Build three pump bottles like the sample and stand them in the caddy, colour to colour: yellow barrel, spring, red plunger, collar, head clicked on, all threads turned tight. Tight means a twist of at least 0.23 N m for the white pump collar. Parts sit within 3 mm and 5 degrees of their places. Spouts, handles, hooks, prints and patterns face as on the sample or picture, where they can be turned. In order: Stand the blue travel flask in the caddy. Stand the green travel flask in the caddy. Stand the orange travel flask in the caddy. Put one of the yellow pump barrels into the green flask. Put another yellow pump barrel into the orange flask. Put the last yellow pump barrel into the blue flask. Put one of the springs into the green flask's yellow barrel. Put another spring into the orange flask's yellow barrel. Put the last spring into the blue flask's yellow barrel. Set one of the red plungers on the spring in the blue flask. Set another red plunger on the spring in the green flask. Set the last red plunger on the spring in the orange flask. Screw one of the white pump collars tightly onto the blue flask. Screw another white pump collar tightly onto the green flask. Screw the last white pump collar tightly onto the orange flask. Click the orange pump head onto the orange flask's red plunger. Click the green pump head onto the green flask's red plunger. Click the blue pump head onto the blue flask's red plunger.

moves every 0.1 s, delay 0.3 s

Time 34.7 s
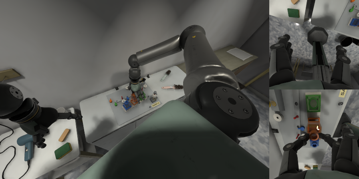C553 R500662360500600500564500423022t500479645i523580645m500519646r477580645e562550357 L424604278501600500578500563126t500576645i523426647m500426647r477426647e378511223 E461553

hold
hold
hold
hold
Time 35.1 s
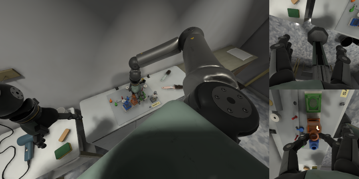C553 R500664360500600500564500423022t500479645i523580645m500519646r477580645e562551357 L424604278501600500578500563126t500576645i523426647m500426647r477426647e378511223 E461553

hold
hold
hold
hold
R499499499
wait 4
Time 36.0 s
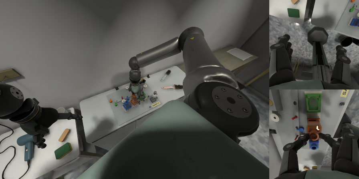C553 R500664360500600500564500423022t500479645i523580645m500519646r477580645e562551357 L424604278501600500578500563126t500576645i523426647m500426647r477426647e378511223 E461553

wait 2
R500499499500499500500
R501501499500498500500
R501503498500498500500
R501504498
R500504499
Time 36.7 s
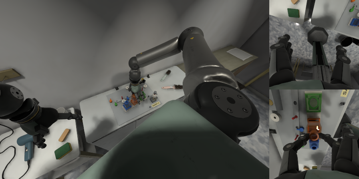C553 R500664360500600500564500423022t500479645i523580645m500519646r477580645e562551357 L424604278501600500578500563126t500576645i523426647m500426647r477426647e378511223 E461553

R500504499
R500504499
R500504499
R500504499
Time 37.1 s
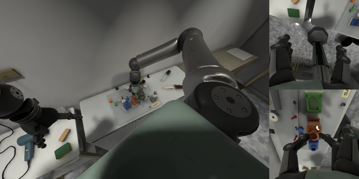C553 R500666360500600500565500424022t500479645i523580645m500519646r477580645e561552357 L424604278501600500578500563126t500576645i523426647m500426647r477426647e378511223 E461553

R500504498
R500504498
R500504499
R500504499
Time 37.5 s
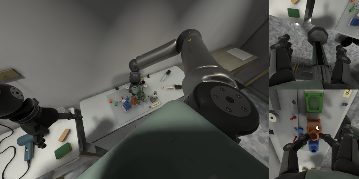C553 R500668360500600500565500424022t500479645i523580645m500519646r477580645e560553358 L424604278501600500578500563126t500576645i523426647m500426647r477426647e378511223 E461553

R500504499
R500504499
R500504499
R500503499
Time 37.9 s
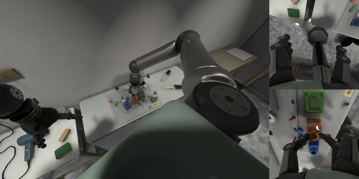C553 R500671360500600500565500424022t500479645i523580645m500519646r477580645e560554358 L424604278501600500578500563126t500576645i523426647m500426647r477426647e378511223 E461553

hold
hold
Rt500508498i500499500m500488496r500499500
Rt500503499m500496499
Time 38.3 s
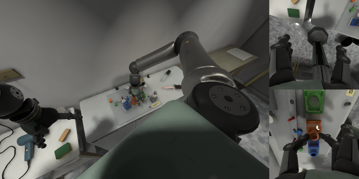C553 R500672360500600500565500424022t500479645i523580645m500519646r477580645e559555358 L424604278501600500578500563126t500576645i523426647m500426647r477426647e378511223 E461553

Rt500499500i500501500m500501500r500501500
Ri500501500r500501500
Rt500499500
Rt500499500m500501500
R501498498t500497500m500503500
R501497498t500493500i500507496m500507500r500507496
R500491499t500493500i500513493r500513493
R499483501t500498500i500516490m500501500r500516490
R498475510i500512492m500499500r500512492
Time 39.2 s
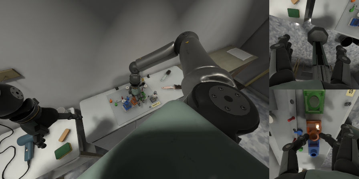C553 R500672360500600500565500424031t500475645i523581644m500523647r477581644e559555358 L424604278501600500578500563126t500576645i523426647m500426647r477426647e378511223 E461553

R498471522t500501500i500508493m500499500r500508493
R496478540i500508494r500508494
R494489553e482494503
R493501560i500505496r500505496e472499506
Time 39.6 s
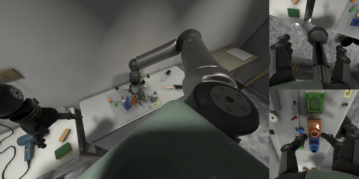C553 R499663365500600500565500424035t500472645i523596635m500525646r477596635e562551357 L424604278501600500578500563126t500576645i523426647m500426647r477426647e378511223 E461553

R493508560501500500500e466505506
R495514553
R496515542
R497515527
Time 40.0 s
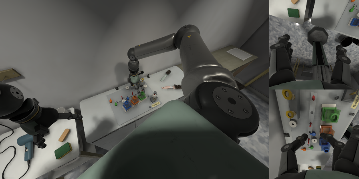C553 R497662390500600499565500424035t500472645i523602630m500525647r477602630e552550359 L424604278501600500578500563126t500576645i523426647m500426647r477426647e378511223 E461553

R499513514
R500508504
R500504500
hold
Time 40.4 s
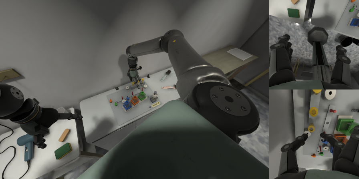C553 R495668403500600500566500424035t500472645i523602629m500525647r477602629e541556359 L424604278501600500578500563126t500576645i523426647m500426647r477426647e378511222 E461553

hold
hold
hold
hold
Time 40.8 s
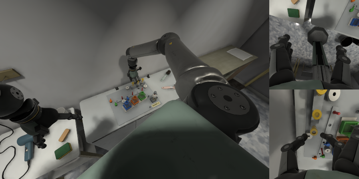C553 R495670404500600500566500424035t500472645i523602629m500525647r477602629e540557359 L424604278501600500578500563126t500576645i523426647m500426647r477426647e378511223 E461553

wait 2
R501503499
R501508499
R501511499
R500509499t500502500m500498500
R500506498t500505500m500495500
R500503498t500508500m500492500
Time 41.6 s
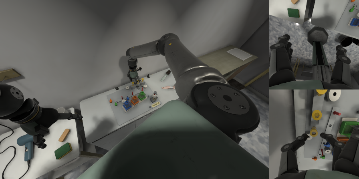C553 R495673404500600500565500424035t500472645i523602629m500525647r477602629e539559359 L424604278501600500578500563126t500576645i523426647m500426647r477426647e378511223 E461553

Rt500505500m500495500
Rt500505500m500495500
Rt500502500m500499500
Rt500503499i500499501m500495498r500499501
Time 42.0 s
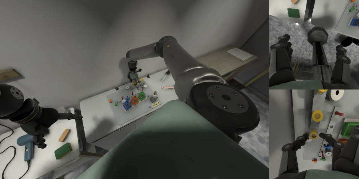C553 R495676404500600500565500424026t500477645i523602629m500520647r477602629e539561358 L424604278501600500578500563126t500576645i523426647m500426647r477426647e378511223 E461553

Rt500506498i500496503m500490496r500496503
Rt500508497i500494505m500486495r500494505
Ri500494505m500488496r500494505
Rt500508497i500494505m500488496r500494505
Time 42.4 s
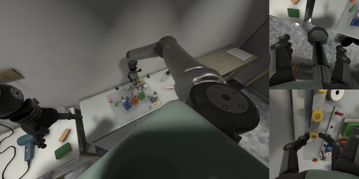C553 R495676404500600500565500424022t500479645i523601630m500518646r477601630e539560358 L424604278501600500578500563126t500576645i523426647m500426647r477426647e378511223 E461553

Ri500494505r500494505
Ri500493505r500493505
R500497499i500493505r500493505
R500490499i500496503r500496503
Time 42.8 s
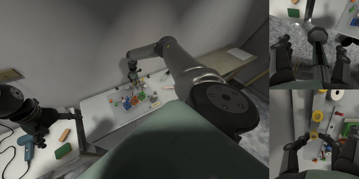C553 R495676404500600500565500424020t500480644i523595635m500518646r477595635e539560358 L424604278501600500578500563126t500576645i523426647m500426647r477426647e378511223 E461553

R500481498i500496502r500496502
R501468497i500499501r500499501
R503458494
R512455482i500498501r500498501
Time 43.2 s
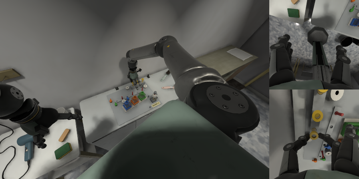C553 R495673404500600500565500424020t500480644i523589640m500518646r477589640e540558359 L424604278501600500578500563126t500576645i523426647m500426647r477426647e378511222 E461553

R521459467i500499500r500499500
R529468456e550479492
R533475450i500498501r500498501e551485488
R532485450i500496502r500496502
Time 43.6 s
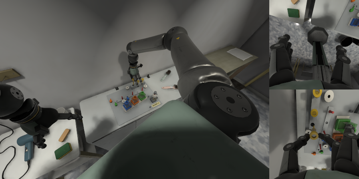C553 R499657399500600501565501424020t500480644i523586642m500518646r477586642e555547358 L424604278501600500578499563126t500576645i523426647m500426647r477426647e378511222 E461553

R529491454
R520499467
R511504481i500497501r500497501
R505506491
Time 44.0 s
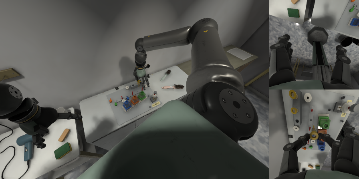C553 R512647379499600501565501424020t500480644i523584643m500518646r477584643e576543353 L424603278501600500578500563126t500576645i523426647m500426647r477426647e378511223 E461553

R501504497i500497501r500497501
R500502498i500497501r500497501
hold
hold
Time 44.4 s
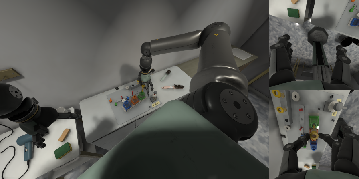C553 R517648372500600501565501424020t500480644i523580644m500518646r477580644e580545351 L423604278501600500578500563126t500576645i523426647m500426647r477426647e378511223 E461553

hold
hold
hold
hold
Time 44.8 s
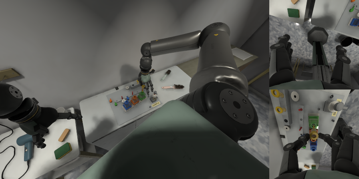C553 R517649372500600500565500424020t500480644i523578645m500518646r477578645e580545351 L424603278501600500578500563126t500576645i523426647m500426647r477426647e378511223 E461553

R499505499
R499512499
R499518498
R499522498
R500520499e494511503 Le499501501
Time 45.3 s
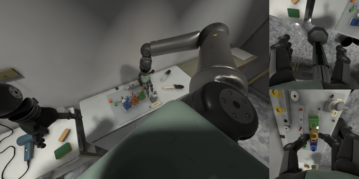C553 R516652372500600500565500424020t500480644i523578645m500518646r477578645e579546352 L424603278501600500578500563126t500576645i523426647m500426647r477426647e378511223 E461553

R500514499
R500510498
R500508498
R500512498
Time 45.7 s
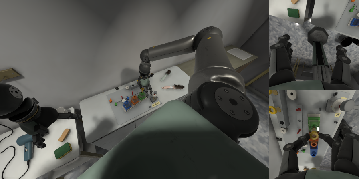C553 R516660372500600500565500424020t500480644i523578645m500518646r477578645e577550352 L424604278501600500578500563126t500576645i523426647m500426647r477426647e378511223 E461553

R500516499
R500514499
R500509499
R500505498
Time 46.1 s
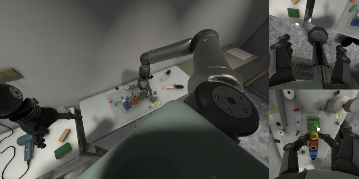C553 R516666372500600500565500424020t500480644i523578645m500518646r477578645e575552353 L424604278501600500578500563126t500576645i523426647m500426647r477426647e378511223 E461553

R500503498
hold
hold
hold
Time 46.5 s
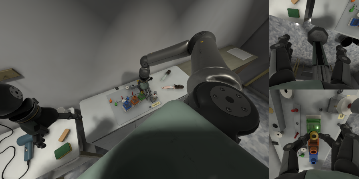C553 R516670372500600500565500424020t500480644i523578645m500518646r477578645e574554354 L424604278501600500578500563126t500576645i523426647m500426647r477426647e378511223 E461553

Rt500506498m500491497
Rt500502499m500497499
R500498499t500499500m500501500
hold
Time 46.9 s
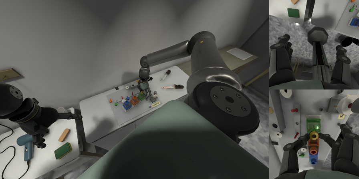C553 R516670372500600500565500424020t500480644i523578645m500518646r477578645e574554354 L424604278501600500578500563126t500576645i523426647m500426647r477426647e378511223 E461553

Rt500499500
Rt500499500m500501500
Rt500497500m500503500
R500497498t500494500i500508496m500506500r500508496
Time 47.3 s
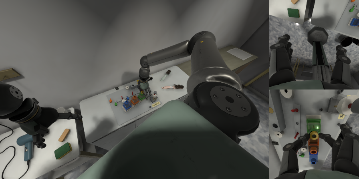C553 R516669372500600500565500424024t500478644i523578645m500520646r477578645e574553354 L424604278501600500578500563126t500576645i523426647m500426647r477426647e378511223 E461553

R500492498i500514493r500514493
R500485500t500496500i500518490r500518490
R498479509i500516490r500516490
R494477521i500511491r500511491
R491483537i500507494r500507494
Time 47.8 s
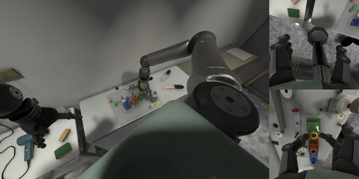C553 R516666372500600500565501424034t500473644i523590639m500525646r477590639e575552353 L424604278501600500578500563126t500576645i523426647m500426647r477426647e378511223 E461553

R488493549
R486503555e458502512
R487509554i500504496r500504496e453505510
R489513545
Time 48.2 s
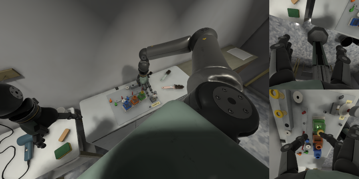C553 R513660385500600500565501424035t500472645i523598633m500526646r477598633e568550356 L423604278501600500578500563126t500576645i523426647m500426647r477426647e377511223 E461553

R492515534
R496514520i500502498r500502498
R498511509
R500507502
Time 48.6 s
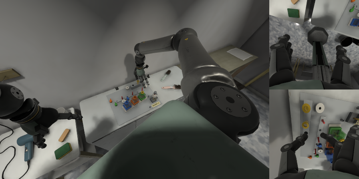C553 R508665406500600500566500424035t500472645i523599632m500526646r477599632e550555358 L424604278501600500578500563126t500576645i523426647m500426647r477426647e378511222 E461553

R501504499i500502498r500502498
Rr500505496
hold
Ri500503498
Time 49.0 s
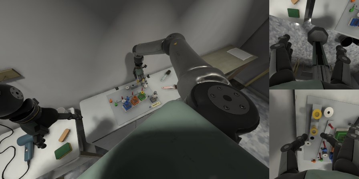C553 R508670410500600500566500424035t500472645i523598633m500526646r477598633e546558359 L424604278501600500578500563126t500576645i523426647m500426647r477426647e378511223 E461553

hold
Ri500504497
Ri500505496
hold
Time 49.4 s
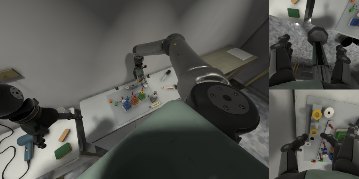C553 R507670410500600500566500424035t500472645i523597634m500526646r477601631e546558359 L424604278501600500578500563126t500576645i523426647m500426647r477426647e378511223 E461553

hold
R500504499
R500509499
R500511498
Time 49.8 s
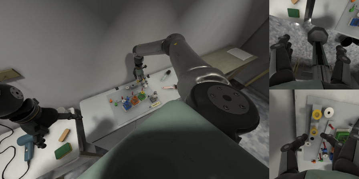C553 R507670410500600500565500424035t500472645i523602630m500526646r477601630e546558359 L424604278501600500578500563126t500576645i523426647m500426647r477426647e378511223 E461553

R500509499t500501500m500499500
R500506498500500500500t500504500m500495500
Rt500508500m500492500
R500499498m500494500
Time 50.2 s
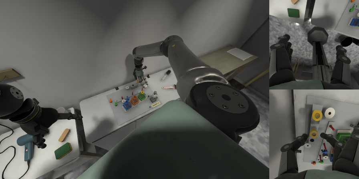C553 R507675411500600500566500424035t500472645i523603629m500526646r477601630e544561358 L424604278501600500578500563126t500576645i523426647m500426647r477426647e378511223 E461553

R500499499t500503500i500498501m500495499r500500499
Ri500500499m500500501r500501499
Rt500502500i500500499m500497500
Rt500501500m500499500
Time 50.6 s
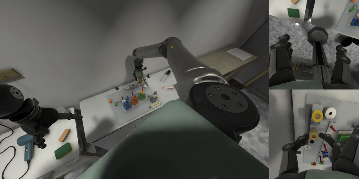C553 R508676410500600500565500424023t500478645i523603629m500519646r477601630e544562358 L424604278501600500578500563126t500576645i523426647m500426647r477426647e378511223 E461553

Rt500504499i500500501m500493498r500501499
Rt500507498i500497503m500489496r500498502
Rt500508497i500494505m500488495r500494505
Rt500509498i500494505r500493506
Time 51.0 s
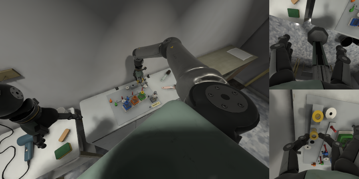C553 R508676411500600500565500424021t500479645i523602629m500518646r477600631e544562358 L424604278501600500578500563126t500576645i523426647m500426647r477426647e378511223 E461553

Ri500494505m500489496r500493506
R500497498i500494505r500494504
R500490498t500508497i500493505r500496503
R500481498i500493504
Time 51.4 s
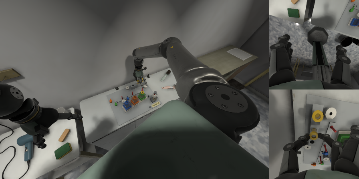C553 R508676411500600500565500424019t500480645i523597634m500517646r477594637e544562358 L424604278501600500578500563126t500576645i523426647m500426647r477426647e378511223 E461553

R500470498i500493504
R500461494i500493504r500501499
R498459480i500493504
R495462463i500493504
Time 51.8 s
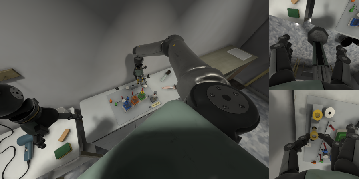C553 R507666410500600500565501424019t500481644i523588640m500517646r477589640e547557359 L424604278501600500578500563126t500576645i523426647m500426647r477426647e378511222 E461553

R493470450i500493503r500498501
R492476441r500496502e524485495
R491482436
R490486436r500496502
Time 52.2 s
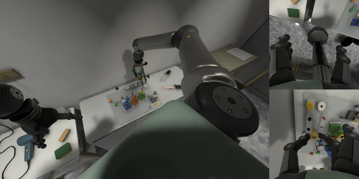C553 R505652394500600501565501424019t500481644i523579644m500517646r477588640e560548358 L424604278501600500578500563126t500576645i523426647m500426647r477426647e378511223 E461553

R491492440r500496502
R492496448r500495502
R494501462
R497505477r500496502
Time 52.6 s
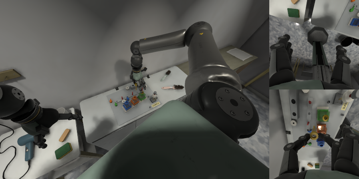C553 R502648371500600501565501424019t500481644i523578645m500517646r477584642e567546356 L424605278501600500578499563126t500576645i523426647m500426647r477426647e378512223 E461553

R498505490
R499504496
hold
hold
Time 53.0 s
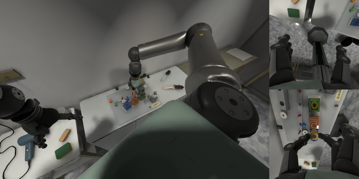C553 R500649360500600500565500424019t500481644i523578645m500517646r477579645e566547356 L424605278501600500578499563126t500576645i523426647m500426647r477426647e378512223 E461553

hold
hold
hold
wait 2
R500505499
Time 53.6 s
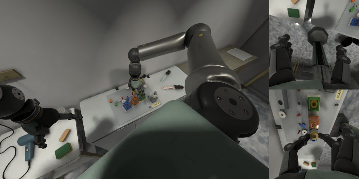C553 R500650360500600500565500424019t500481644i523578645m500517646r477578645e566547356 L424605278501600500578500563126t500576645i523426647m500426647r477426647e378512223 E461553

R499512499
R500519499
R500522499
R500520498e491507503
R500515499
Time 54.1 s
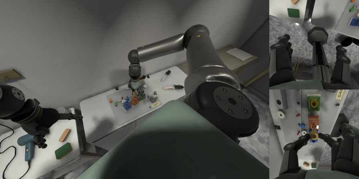C553 R500656360500600500565500424019t500481644i523578645m500517646r477578645e565550357 L424605278501600500578500563126t500576645i523426647m500426647r477426647e378512223 E461553

R500509499
R501508498
R500512499
R500516499
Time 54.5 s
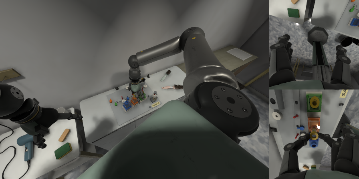C553 R500662360500600500565500424019t500481644i523578645m500517646r477578645e563551357 L424604278501600500578500563126t500576645i523426647m500426647r477426647e378511223 E461553

R500515498
R500510499
R500506499
R500502499
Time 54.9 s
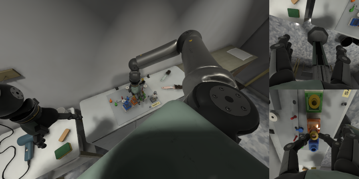C553 R500668360500600500565500424019t500481644i523578645m500517646r477578645e561554357 L424604278501600500578500563126t500576645i523426647m500426647r477426647e378511223 E461553

R500501498
hold
R500500499
hold
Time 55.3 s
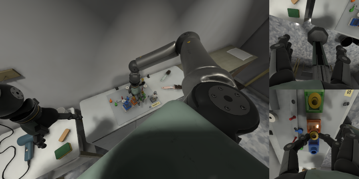C553 R500670360500600500565500424019t500481644i523578645m500517646r477578645e560555358 L424604278501600500578500563126t500576645i523426647m500426647r477426647e378511223 E461553

Rt500506498m500492498
Rt500502499m500497499
R500499499t500499500m500501500
hold
Rt500499500
